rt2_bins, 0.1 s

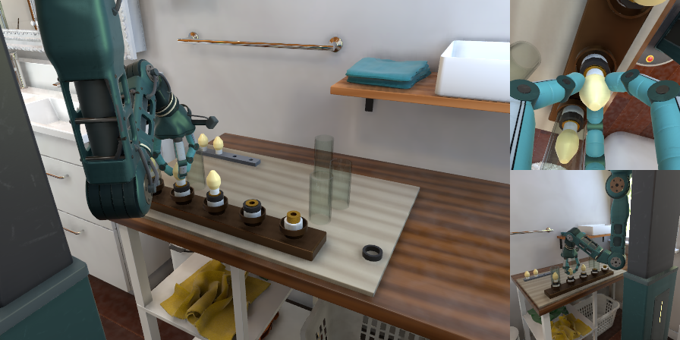R 337 132 122, 0 0 -100, -100 8 0, 24, tips 0 -20 151, 18 10 151, -18 10 151. Base. Camera -256 -492 528, 74 51 -44, 55 -84 -4

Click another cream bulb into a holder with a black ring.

0 128 128 128 128 128 128 210 128 124 129 132 130 130 124 130 130 128 128 128
